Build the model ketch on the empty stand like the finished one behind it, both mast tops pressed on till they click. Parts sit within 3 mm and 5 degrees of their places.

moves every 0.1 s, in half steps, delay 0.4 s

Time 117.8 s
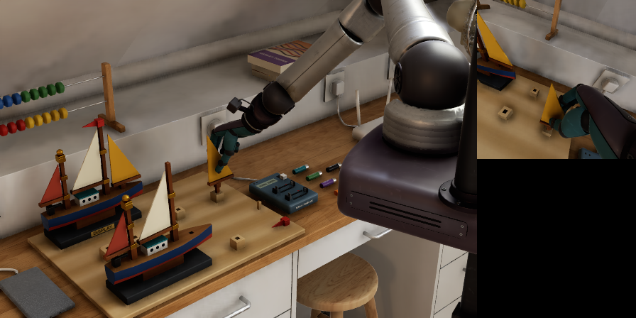C527 R487698634471593476436500577000t515541624i524554625m506554625r490540563l479539557e577587602

R501496498r500501498l500500498
hold
hold
R501490487i498493497r499501499l500501499
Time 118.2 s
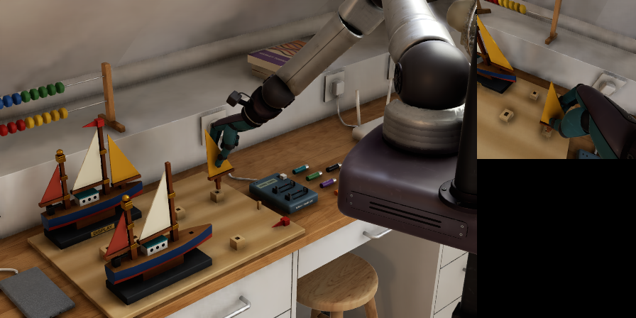C527 R487694634471593476436500577000t515540624i524553626m506554625r490540559l479540554e576583601

R496480472502502501500
R490468441
R485462411502502501500r500501499l500501499
R481460387502502501500e541494497
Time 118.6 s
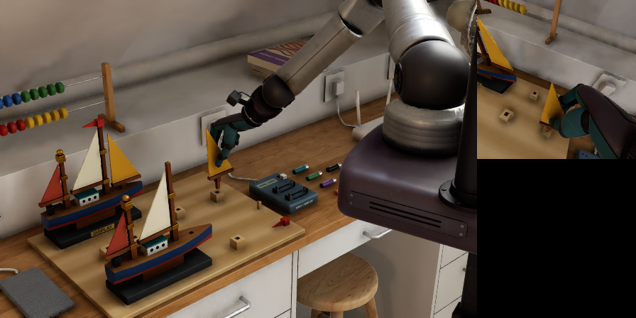C527 R487694634471593476436500577000t515540624i524553626m506554625r491541558l479540552e576583601

R479464375502502501500e539508499
R478468369502502501500e532518502
R477472367503502503500e518522503
R477474365e505526505
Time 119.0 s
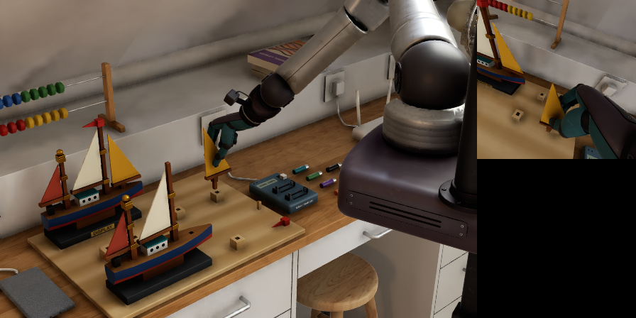C527 R485690625470593477436499577000t515540624i524553625m506554625r490542557l478541551e579580601

R477478365503502503500e491532507
R479482365e479538508
R477484367502502501500
R480490377
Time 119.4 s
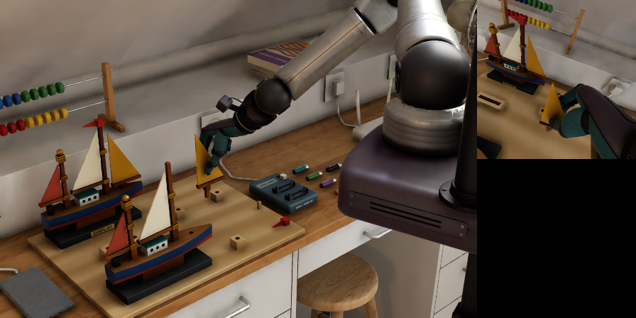C527 R482685604469593479438497578000t515540624i524553625m506554625r490542556l478541551e585582601

R482496391
R487506418e457538504
R493510444
R498510469
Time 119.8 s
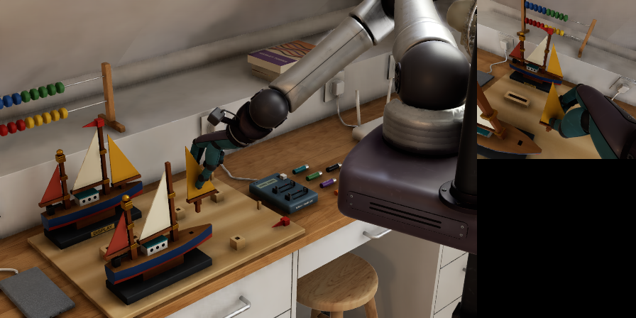C527 R478682583468593481439495579000t515540624i524553625m506554625r490542556l478541551e583588602

hold
R500502494
hold
hold
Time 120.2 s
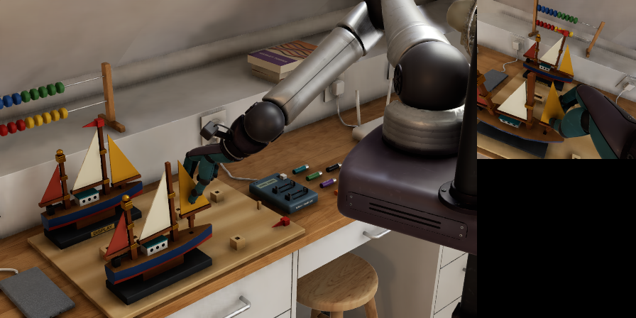C527 R475683570468593481439495579000t515540624i524553625m506554625r490542556l478541551e575593603

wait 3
R502500499
hold
hold
R502502501
R502506501
R502508501
R502510499
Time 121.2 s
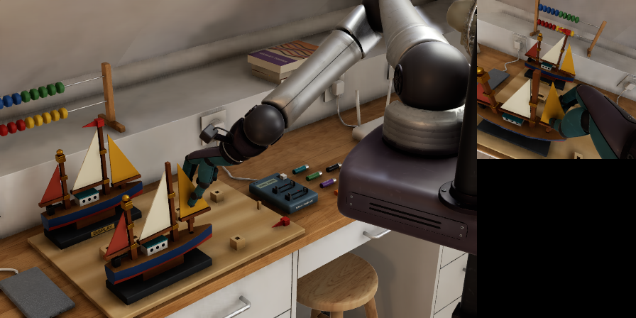C527 R475683569468593481439495579000t515540624i524553625m506554625r490542556l478541551e574595603

R501508498
R501508498
hold
hold
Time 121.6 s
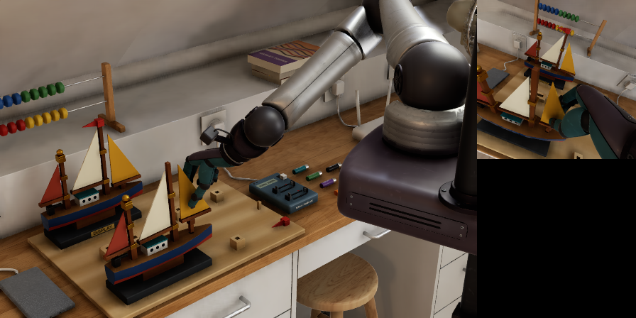C527 R475684570468593481439495579000t515540624i524553625m506554625r490542556l478541551e574595603

hold
hold
R502508499
R502516499
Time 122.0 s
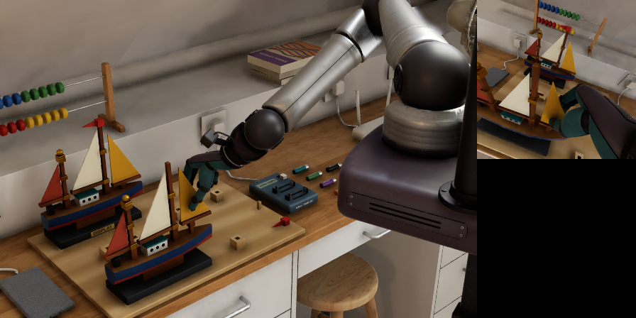C527 R476686569468593481439495579000t515540624i524553625m506554625r490542556l478541551e574597603

R502522499
R501522498t501511497i499494498m500495498r500501500
R501516498t500504499i499498499m500498499
Rt500499500i500501500m500501500r500499500
Rt500497500i500503500m500503500r500499500
Rt500495500i500505500m500505500
